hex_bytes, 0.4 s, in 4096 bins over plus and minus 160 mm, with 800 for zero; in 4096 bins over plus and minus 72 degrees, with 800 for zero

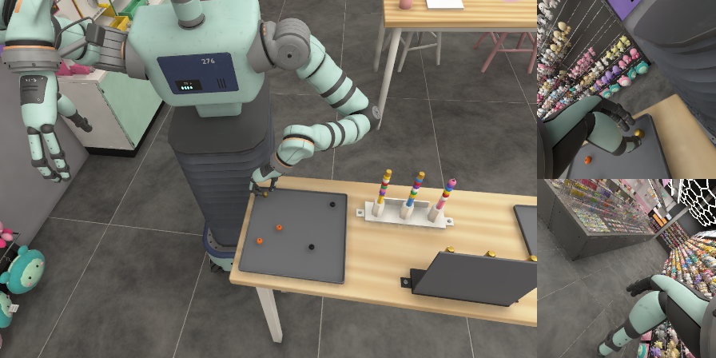R -323 341 348, 0 100 0, -3 0 -100, 81, tips 13 -10 103, 18 89 104, 3 90 105. L -77 756 562, 0 100 0, 98 0 20, 17, tips 13 -24 104, 20 -54 105, 5 -54 105. Base. Camera 1592, -7 78 62, 100 9 0

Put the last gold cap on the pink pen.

8008008008008008000008008008008008008008008008008098028C080180181BE3C7FC7D480280183F80080282E7FC800800800
